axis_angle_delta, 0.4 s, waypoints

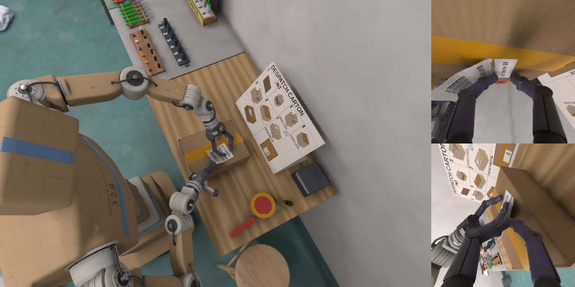R 445 -73 161, 79 39 -47, -42 -21 -88, 0, tips 0 4 140, 0 10 148. L 527 -43 120, 12 -68 -73, 99 17 1, 21, tips 0 21 148, 0 -17 147. Base. Camera 274 -295 1133, 21 28 -94, 86 -51 4

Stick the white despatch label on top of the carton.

right position: -0.1 0.2 -0.1; rotation: 0.00 0.82 0.57 0.1; gripper: 0.0; thumb: 0.0 1.9 -1.4; index: 0.0 -4.7 -3.9
left position: -0.3 -0.5 -0.7; rotation: 0.72 0.69 0.00 0.8; gripper: 1.4; thumb: 0.0 -0.7 -0.2; index: 0.0 0.0 0.1
base: 0.0 0.0 0.0
